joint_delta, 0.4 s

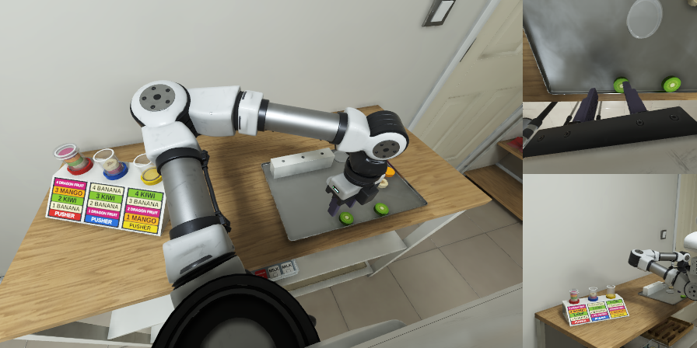R joints -14 107 82 129 72 86 53, 461 -287 64, 1 1 -100, 21 -98 0, 46. Torso joints 567. Base. Head -15 49. Camera 246 -20 506, 63 -17 -75, -26 -97 0

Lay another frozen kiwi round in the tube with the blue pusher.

R550485539487535477497500
